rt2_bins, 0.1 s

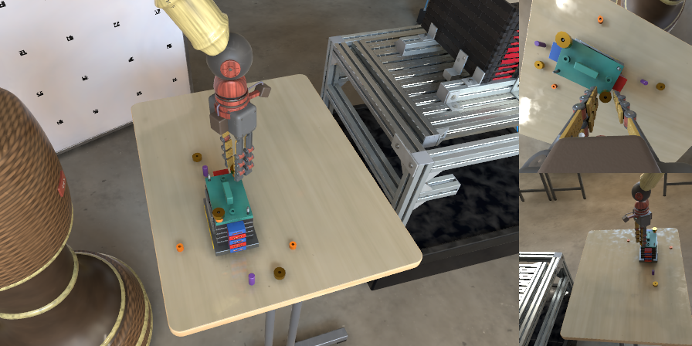R 596 -62 841, 1 0 -100, -54 84 -1, 33. Camera 512 -713 1538, 14 66 -74, 98 -20 1

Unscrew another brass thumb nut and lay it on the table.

0 128 128 128 128 128 128 218
